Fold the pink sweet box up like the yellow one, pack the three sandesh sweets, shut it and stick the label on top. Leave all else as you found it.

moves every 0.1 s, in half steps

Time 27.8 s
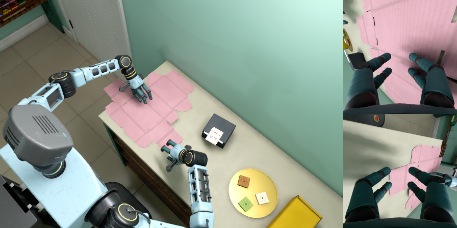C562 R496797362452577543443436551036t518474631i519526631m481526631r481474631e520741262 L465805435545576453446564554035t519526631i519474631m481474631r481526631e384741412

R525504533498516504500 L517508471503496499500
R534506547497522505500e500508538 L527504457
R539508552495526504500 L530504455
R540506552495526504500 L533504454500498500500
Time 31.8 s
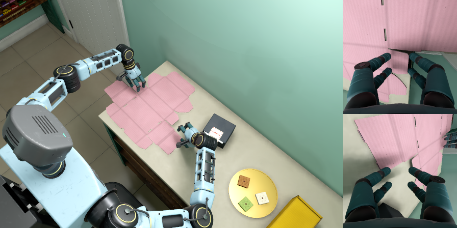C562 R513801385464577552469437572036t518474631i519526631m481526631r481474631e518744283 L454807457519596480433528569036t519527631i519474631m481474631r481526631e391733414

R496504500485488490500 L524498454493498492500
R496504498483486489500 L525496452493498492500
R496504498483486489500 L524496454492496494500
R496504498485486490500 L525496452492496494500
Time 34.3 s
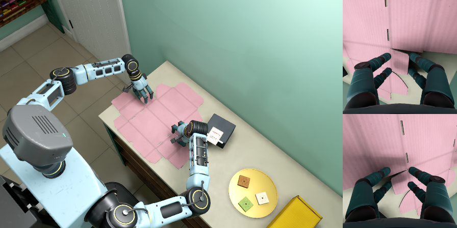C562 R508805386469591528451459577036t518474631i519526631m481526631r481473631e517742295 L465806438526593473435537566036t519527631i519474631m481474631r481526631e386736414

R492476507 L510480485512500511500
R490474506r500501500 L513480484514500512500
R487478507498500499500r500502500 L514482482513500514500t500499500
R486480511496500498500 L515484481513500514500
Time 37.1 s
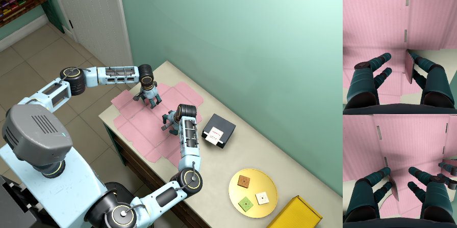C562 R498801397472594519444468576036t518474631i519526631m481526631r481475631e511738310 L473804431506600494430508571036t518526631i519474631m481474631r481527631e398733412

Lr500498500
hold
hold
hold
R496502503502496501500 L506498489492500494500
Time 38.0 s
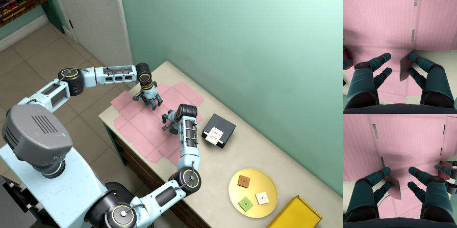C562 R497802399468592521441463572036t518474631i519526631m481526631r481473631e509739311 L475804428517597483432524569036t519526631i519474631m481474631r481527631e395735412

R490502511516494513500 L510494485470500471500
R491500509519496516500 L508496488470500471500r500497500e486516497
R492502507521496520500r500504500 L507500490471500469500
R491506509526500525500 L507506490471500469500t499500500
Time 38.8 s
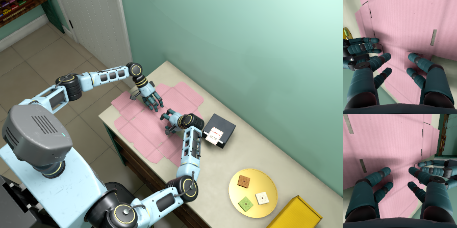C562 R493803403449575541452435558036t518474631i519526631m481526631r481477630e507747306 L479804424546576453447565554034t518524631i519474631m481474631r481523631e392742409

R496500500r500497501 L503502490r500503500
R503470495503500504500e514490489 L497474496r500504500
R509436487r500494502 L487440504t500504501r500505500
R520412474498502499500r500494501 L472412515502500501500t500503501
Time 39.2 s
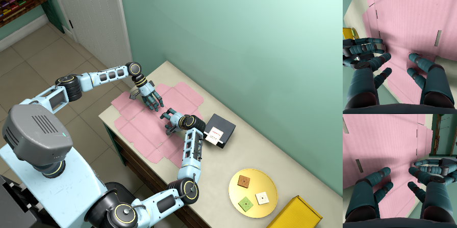C562 R494800403445570546456430555036t518474631i519526631m481526631r481476631e509747304 L480800423549571450450570551035t518526631i519474631m481474631r481525631e390742410

R524412458497504496500 L456410520504500502500r500501500
R522440431501502489500r500499500 L427438514504500505500t500499500
R517474405507498483500 L402472506503500506500e406480517
R496502390507496481500r500501500 L386498486503500506500
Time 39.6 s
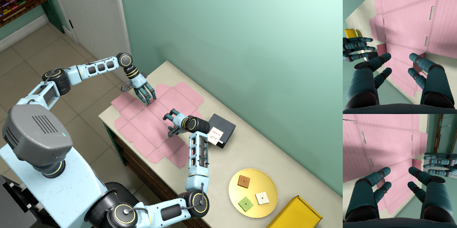C562 R497788396449573546454432556036t518474631i519526631m481526631r481473632e517744291 L471789426548573451449568552036t518527631i519474631m481474631r481527631e376738414

R474514385505496487500 L381510470503502504500
R454520388502496492500 L383518453503502504500
R446524391497498496500e509490405 L386522446
R443526394496498498500 L390524443501502503500
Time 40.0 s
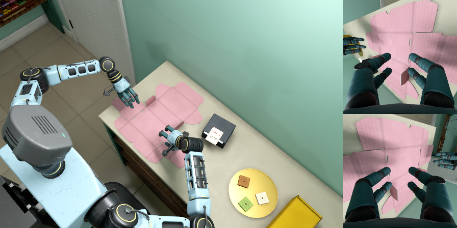C562 R493791377455575548447434553036t518474631i519526631m481526631r481473632e520744271 L451790421546575454447566554036t518526631i519474631m481474631r481526631e355735413

R444532399 L394530443501502503500
R453550413498498499500 L409550450
R463566431 L430564461501500503500
R478554459498498499500 L457554478
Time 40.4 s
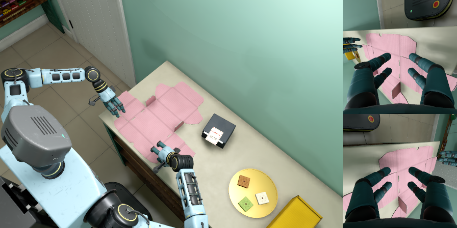C562 R484799359455576547446435554036t518474631i519526631m481526631r481473632e519742259 L432798412545576454447564555036t518526631i519474631m481474631r481526631e341731409

R491530482 L480530492
hold
hold
hold
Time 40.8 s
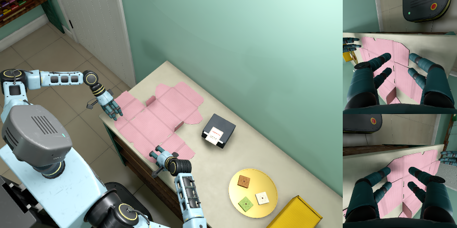C562 R483803357455577546446436554036t518474631i519526631m481526631r481473632e518743257 L430802411545577454446564555036t518526631i519474631m481474631r481526631e340731408

R507504495500498500500 L504506488500498500500
R513510493500496500500 L508512480500496500500
R513516496500496500500 L508518480500496500500
R505516498 L507516486
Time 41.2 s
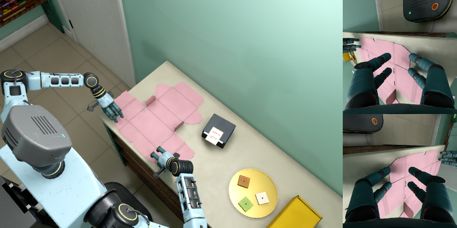C562 R484804356455577546445436553036t518474631i519526631m481526631r481473632e518743257 L431804409545577455446564554036t518526631i519474631m481474631r481526631e340732408

R495512504500498500500 L507510490e507500504
R487504507 L509502487e509500505
R486490509 L509490487
R489478508 L509478487
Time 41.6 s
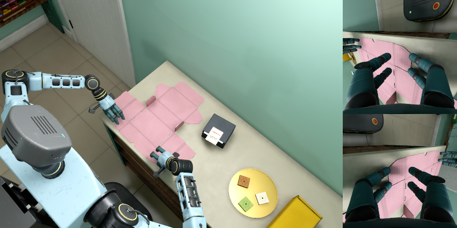C562 R483805357454577545445436553036t518473631i519526631m481526631r481473631e518744259 L432805407546577455445564554036t518526631i519474631m481474631r481526631e341732408

R489468508t500501500 L511468488
R488462510r500503499 L511462488r500498500
R485464512t500502500i500498500m500498500 L513464484i500502500m500501500r500498500
R481466515t500506499i500493498m500493498r500509498 L516466481t500493498i500508498m500507498r500491498
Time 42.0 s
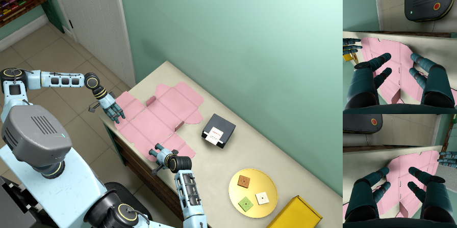C562 R482800358455577544444436553039t518471631i519525631m481525631r481471632e519743260 L434800406545577456445563554039t518529631i519474631m481474631r481530631e340730409

R476470519t500507499i500491498m500491498r500511498 L521470477t500492498i500509498m500509498r500490498
R473474522t500508498i500492497m500492497r500513497 L525474474t500492498i500508498m500509498r500489498
R471480526t500508498i500494498m500494498r500513497 L526482471t500493499i500506498m500507498r500490498
R475486523t500504500i500498500m500498500r500507499 L525488474t500495500r500491499
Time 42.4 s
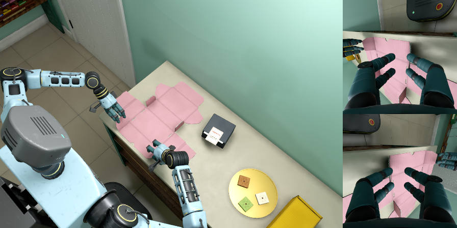C562 R479795361455577544444437553023t518478629i519517629m481517629r481479630e519743263 L436795403545578456444563554022t518521629i519483629m481483629r481521629e341729409

R494492503500500500500t500494502i500510502m500510502r500493502 L504494493498500499500t500500501i500499500m500499500r500497500
R516500481t500491503 L481498515502500501500t500504501i500496501m500496501r500502501
R531510466496500495500t500490503 L466508530504500505500t500510503i500489503m500489503r500510503
R535520464491500491500t500496501i500504501m500504501r500496501 L466518532509500509500t500508502
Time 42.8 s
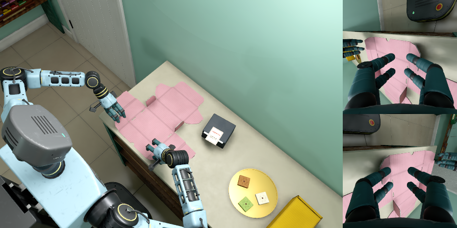C562 R480794361455578544444437554036t518473632i519525630m481525630r481476631e519742262 L436794404545578456444562555025t518522630i519481630m481481630r481519630e340729409

R529530470487500486500t500501500 L470532527513500514500t500504501
R523540478484500483500 L476542519518500518500
R512550486482502482500 L487550511519500519500
R505552494482502482500 L495550504518500518500
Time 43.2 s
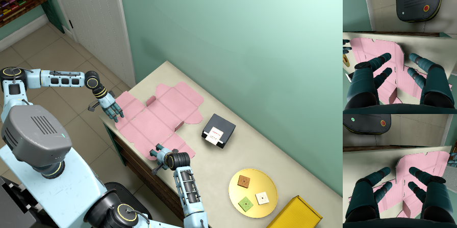C562 R484800357461584538439446558037t518473632i519526631m481526631r481474631e519742262 L432800408538584462440554559036t518526631i519475631m481474631r481525631e341729409

R499538497487500486500 L501536498514500512500
hold
hold
hold
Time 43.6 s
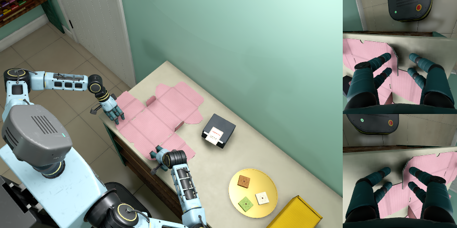C562 R485806356467589532436455562037t518474632i519526631m481526631r481474631e519744265 L431806408532589469436545563036t518526631i519474631m481474631r481526631e343731409

hold
R487502511490500488500 L510502485510500512500
R479502523480500478500 L523504473518498521500
R470502532473500470500 L531504466527498530500
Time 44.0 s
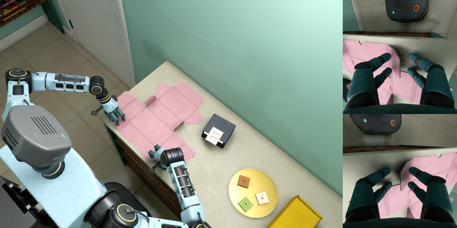C562 R483806358472592527433461564037t518474632i519526631m481526631r481474631e518745269 L433806406528592473434539564036t518526631i519474631m481474631r481526631e345733410

R471502530471500469500 L532502469531500532500
R469498529469500468500 L532498469531500532500
R467494528471500469500e476502611 L533494467532500530500
R464490531475500474500 L536490465527500525500e584524507
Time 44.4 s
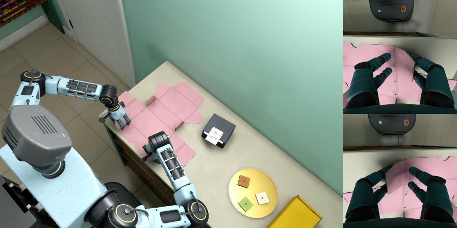C562 R478807363490599510428486568037t518474632i519526631m481526631r481474631e515748287 L438807401509599490429514569036t518526631i519474631m481474631r481526631e358739412

R463486533483500480500 L537486463520500517500
R465486529499500497500 L534486466502500501500
R469488525515500515500 L527488469485500485500
R477488518526500527500t500501499r500501499 L519488476474500473500r500499499
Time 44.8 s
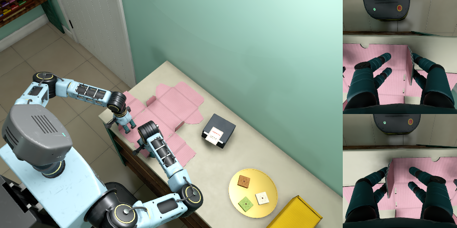C562 R473805368495600506428492569037t518473632i519526631m481526631r481473632e512748297 L444805396505600495428507569037t518527631i519474631m481474631r481527632e366741412

R485490512531500532500 L514490482469500468500
R489492508531500532500r500502499 L509492487469500468500t500498500r500498499
R490494506531500532500 L507494490469500468500
R492496507531500532500t500502500 L509496491469500468500r500497500
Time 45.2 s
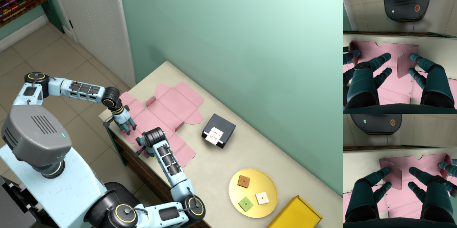C562 R470803371476594523432467565037t518473631i519526631m481526631r481473631e513750288 L446803393523594477432533566037t518527631i519474631m481474631r481527631e358740411

R493498505533500533500r500502500 L506498492469500468500t500497499
R493502505533500533500t500502500r500501500 L507502490469500468500
R492506507533500533500t500502500 L509506491470500466500r500499500
R489510508531500532500r500499501 L511510488470500466500t500501500
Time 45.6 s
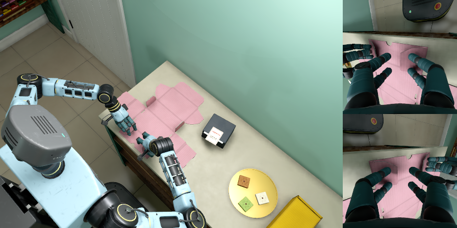C562 R468803372459582539440443557036t518475631i519526631m481526631r481475631e514752278 L448803392540583460441556557034t518525631i519474631m481474631r481526631e352740409

R488512510530500529500 L511512488471500469500
R491510509521500520500t500499500 L510510489480498478500
R495502504 L506502492
R502474496501500503500 L499474497496500498500t500503501r500503501
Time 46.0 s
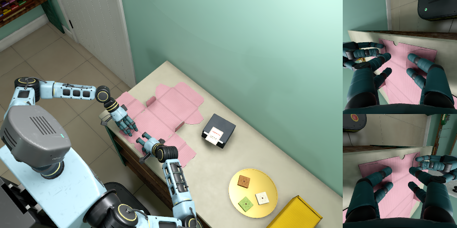C562 R466803374449570550449429548034t518477630i519526631m481526631r481476631e512754273 L450804390551570451449571549033t518523630i519474631m481474631r481523630e349742407

R510442489498500499500t500497501r500497501 L492440507501500503500t500504502r500504501
R521414477497500496500r500497500 L478414520503500504500
R526412468497500496500 L469412525505500503500r500501500
R518438473r500499500 L475438518
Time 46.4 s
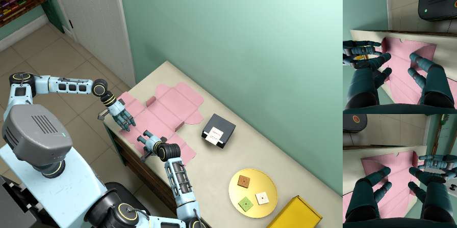C562 R469792371450571549448430549037t518474631i519526631m481526631r481473631e516749270 L447792393551572452448570549037t518527632i519474631m481474631r481526631e345736409

R510468485r500501500 Lt500499499
L496492503
hold
hold
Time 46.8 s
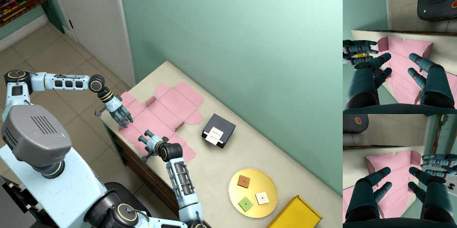C562 R471788370450572549448430549037t518474631i519526631m481526631r481474631e517747269 L446788395550572452448569550036t518526631i519474631m481474631r481526631e344733409

hold
R499500497
hold
R502500505494500495500t500489500i500511500m500511500r500488500 L498498499506498501500t500495500i500505500m500505500r500495500
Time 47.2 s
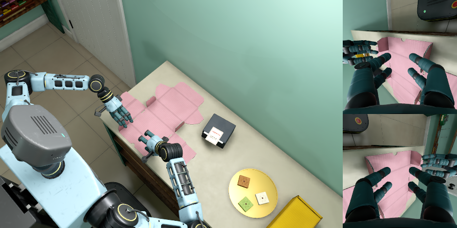C562 R471788370450572549448430549037t518474631i519526631m481526631r481474631e517747269 L445788394550572452448569550036t518526631i519474631m481474631r481526631e344733409

R504500518485500485500t500477500i500523500m500523500r500476500 L494496503519496503500
R507498531476500476500t500475500i500526500m500526500r500474500 L490496506530492502500t500499500i500502500m500501500r500499500
R508498536473500470500t500483499 L490494506537490503500t500495498i500510497m500510497r500491497
R510500537472500467500r500491499 L490496506538490501500t501500500i500501500m500501500r500499500
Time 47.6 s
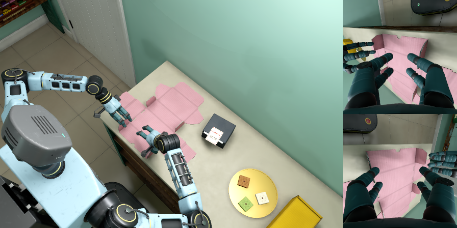C562 R472789373456580541442440555082t518450632i519548632m481548632r481452632e517747279 L444788396550578462446562556028t518523631i519478631m481478631r481523631e341730409

R510502537472500467500 L490494506539490502500t500495499i500507498m500507498r500493498
R509506539471500469500 L490494506539490502500t500501501i500497501m500497501r500502501
R508510540471500469500 L490494506538490504500
R508516540469500468500 L490496506537490503500
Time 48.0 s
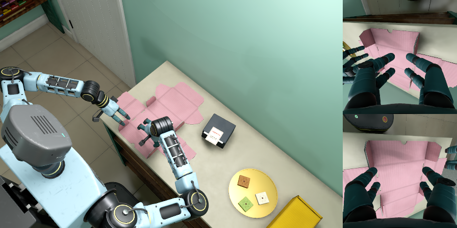C562 R474790380475594524432465564092t518446631i519554631m481554631r481446631e515744296 L443787398550585487440545566023t519521631i519481631m481481631r481519630e339728409

R510520541472500467500 L490496506538490501500
R510522541472500467500 L490496506538488501500
R512524542472500467500 L490496506539488502500
R509526534477500475500 L494500503539490502500
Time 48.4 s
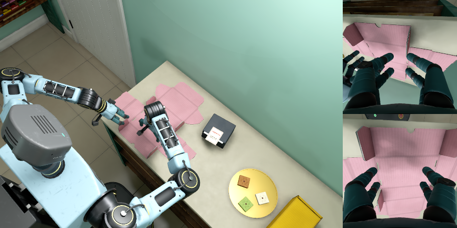C562 R477794388493600506427491568092t518446631i519554631m481554631r481446631e508740313 L441787400549586510435529571026t519521631i519479631m481479631r481521631e339729408

R506530519486500484500 L497510496537490503500
R502532505 L501518489535490502500e526542498
R501534498 L501522485533490501500
R500534496 L501522485533492501500
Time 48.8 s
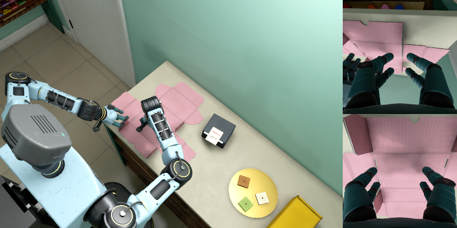C562 R478800391500600500427501568092t518446631i519554631m481554631r481446631e502739318 L440790400547583531431513571026t519521631i519479631m481479631r481521631e343736407

R500536496 L500524487533492501500
R499536497 L501526489528492503500
R499536497 L499526493
R501536498 L500526496
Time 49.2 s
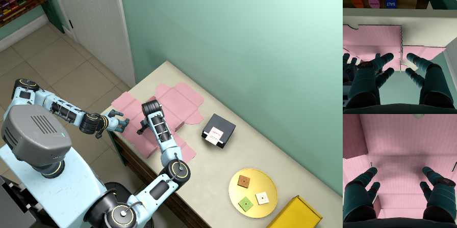C562 R478806390500600500427500568092t518446631i519554631m481554631r481446631e501742318 L440794398544577546428500569026t519521631i519479631m481479631r481521631e347744405

R501536498 L499526497
R501530498 L501522498
hold
hold
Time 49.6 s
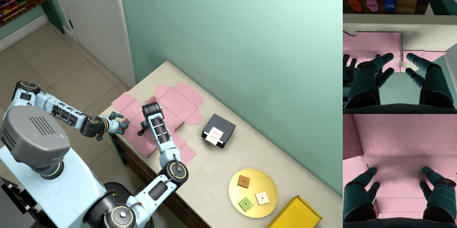C562 R478809391500600501427500568092t518445631i519554631m481554631r481446631e500743318 L440798398544577547428500569026t519521631i519479631m481479631r481521631e348745404

L502502501500500500500
R500522496t500501501
hold
Rr500501501
hold
Ri500502500m500502500
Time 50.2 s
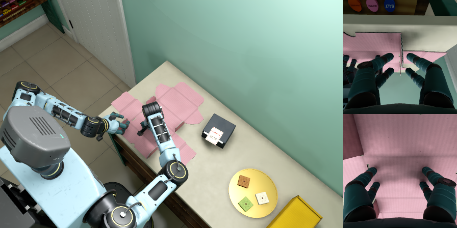C562 R478809391500600500427500568092t518445631i519553631m481553631r481445631e500743318 L440798398544577547428500569026t519521631i519479631m481479631r481521631e348745404

Rt500502501 L503500504
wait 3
L502500501
Rt501502501m500502500
Lt500495500i500505500m500505500r500496500
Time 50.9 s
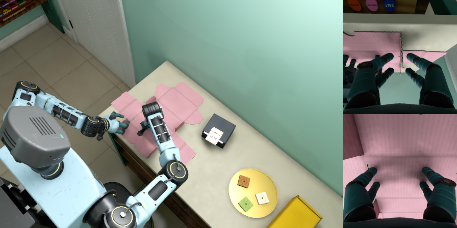C562 R478809391500600500427500568092t518445631i519554631m481554631r481446631e500743318 L440798398544577547428500569026t519521631i519479631m481479631r481521631e348745404

hold
Ri500502501 Lt500495500i500505500m500505500r500496500
Rr500502500 Lt500495500i500505500m500505500r500496500
Ri500503500m500503500 Lt500495500i500505500m500505500r500496500
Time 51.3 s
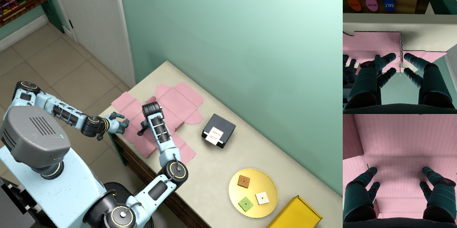C562 R478809391500600500427500568092t519446631i519554631m481554631r481446631e500743318 L441798398544577547428500569014t519515631i519485631m481485631r481516631e348745404

Rt500502500 Lt500495500i500505500m500505500r500496500
Lt500495500i500505500m500505500r500496500
Rm500501500 Lt500495500i500505500m500505500r500496500
Lt500495500i500505500m500505500r500496500
